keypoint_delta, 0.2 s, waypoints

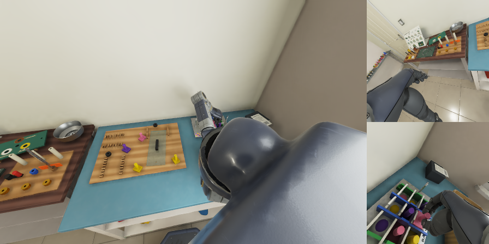R 200 607 629, 3 100 3, 99 -3 12, 9, tips 14 33 124, 23 57 125, 6 57 125, -10 43 56, -22 42 51. L -497 319 -193, 0 100 0, 79 0 -62, 96, tips 15 12 123, 21 -106 124, 4 -106 125, -13 -107 122, -28 -104 102. Base. Head -52 44. Camera 693, 0 70 72, 100 0 0

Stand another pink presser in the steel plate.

R499513500510499500492499498t500505499i499496499m500497498r500500500l500500500 L500500500500500500500500500 B500500500
